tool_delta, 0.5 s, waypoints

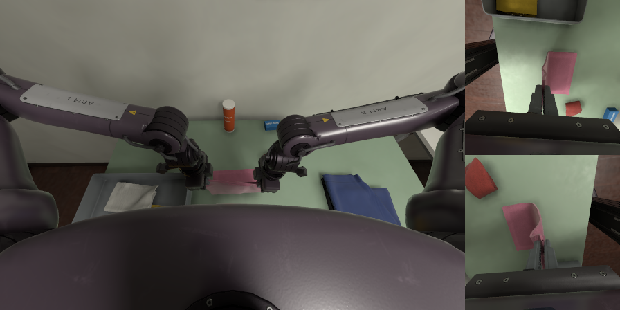R 103 560 177, -12 99 0, 0 0 -100, 6. L -94 531 177, 13 99 0, 0 0 100, 3. Base. Head 0 62. Camera 843, 0 88 47, 100 0 0

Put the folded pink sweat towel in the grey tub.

R514470511498500493498 L488517516499501493497 B500500500
